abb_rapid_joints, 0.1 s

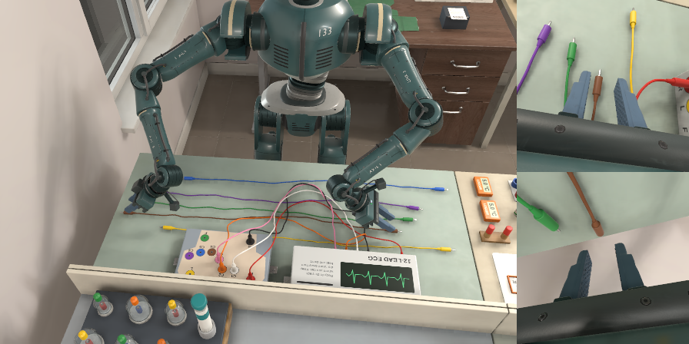R joints 76 51 -107 77 47 -87 -49, 495 -501 54, 1 -72 -69, 100 0 2, 31. L joints 75 26 -109 80 54 -106 -31, 483 290 49, 3 77 -64, 100 -4 -1, 31. Torso joints 489. Base. Camera 1301 48 1145, -66 -12 -74, -13 99 -4
T_ROB_R: MoveAbsJ [75.8,50.6,-107.3,76.7,47.0,-87.0,-49.3], vmax, fine, tool0;
T_ROB_R: g_MoveTo 30.6;
T_ROB_L: MoveAbsJ [74.7,26.1,-109.0,80.5,53.8,-106.5,-30.5], vmax, fine, tool0;
T_ROB_L: g_MoveTo 30.6;
Set_torso [489.4];
Set_base [0.0,0.0,0.0];

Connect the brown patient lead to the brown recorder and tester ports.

T_ROB_R: MoveAbsJ [73.9,48.8,-109.1,74.8,44.1,-86.8,-48.8], vmax, fine, tool0;
T_ROB_L: MoveAbsJ [73.4,25.1,-108.1,77.1,54.8,-106.6,-29.4], vmax, fine, tool0;
Set_base [0.2,0.0,0.0];
